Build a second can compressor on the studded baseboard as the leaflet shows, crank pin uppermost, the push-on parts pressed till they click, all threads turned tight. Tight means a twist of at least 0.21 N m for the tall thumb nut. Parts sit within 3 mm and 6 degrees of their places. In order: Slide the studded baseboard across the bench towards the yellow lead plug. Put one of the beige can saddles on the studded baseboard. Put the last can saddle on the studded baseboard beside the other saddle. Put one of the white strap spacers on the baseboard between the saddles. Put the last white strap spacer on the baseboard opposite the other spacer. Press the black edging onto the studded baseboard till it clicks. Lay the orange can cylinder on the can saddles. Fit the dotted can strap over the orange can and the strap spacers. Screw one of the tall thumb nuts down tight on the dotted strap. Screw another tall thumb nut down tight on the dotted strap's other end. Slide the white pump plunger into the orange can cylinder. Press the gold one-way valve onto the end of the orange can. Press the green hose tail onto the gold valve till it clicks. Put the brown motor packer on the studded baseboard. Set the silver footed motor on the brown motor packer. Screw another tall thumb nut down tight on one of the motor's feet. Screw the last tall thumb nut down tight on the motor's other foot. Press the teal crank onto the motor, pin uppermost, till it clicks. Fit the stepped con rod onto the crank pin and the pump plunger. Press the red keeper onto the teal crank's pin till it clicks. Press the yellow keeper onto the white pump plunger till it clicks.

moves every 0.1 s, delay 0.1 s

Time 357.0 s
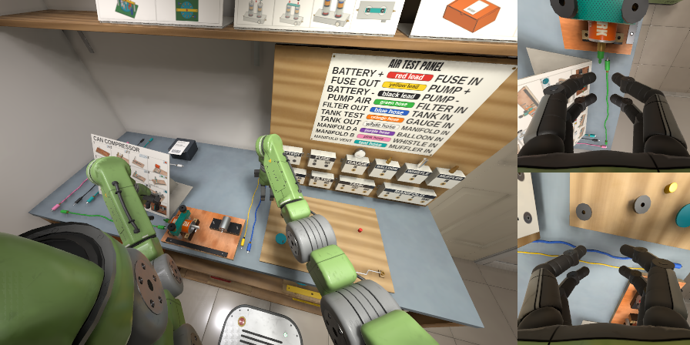C548 R507664367500600499507499400048t519468647i518532647m482532647r482468647e529612294 L394654335493599510481508402022t519519647i518481647m482481647r482519646e440618269

R514511508501488500500
R506506502501495500500
hold
hold
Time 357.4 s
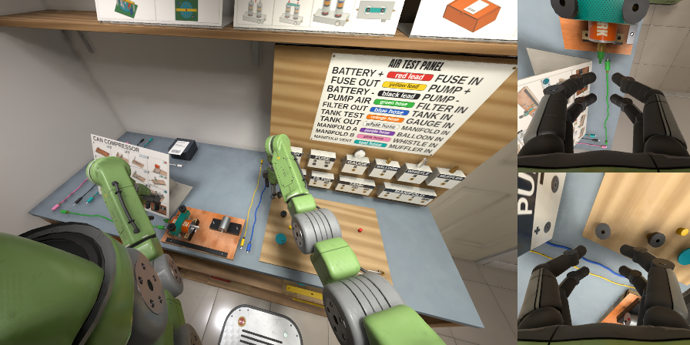C548 R513668372500600500527500404048t519468647i518532647m482532647r482468647e532610297 L394654334493599510481508402022t519519647i518481647m482481647r482519646e439618269

hold
R509512501t500505500i500495500m500495500r500505500
R517525503t500505499i500493499m500493499r500507499
R514529502t500502500i500498500m500498500r500502500
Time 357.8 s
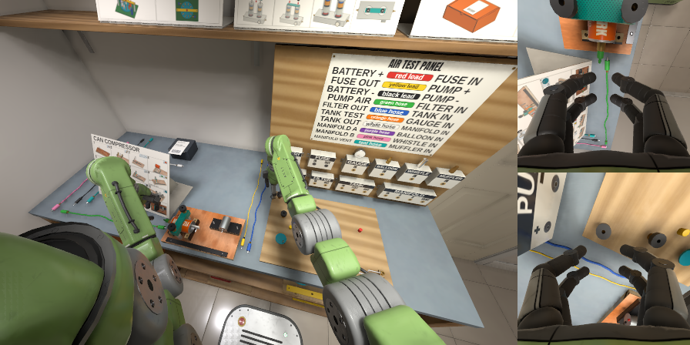C548 R514670372500600500527500404046t519469647i518531647m482531647r482469647e532611297 L394654335493599510481508402022t519519647i518481647m482481647r482519646e440618269

R506522501t500503499i500497499m500496499r500503499
R501512499t500508498i500489497m500489497r500511497
Rt500501500i500498500m500497500r500503500
Ri500503501m500503501r500498501
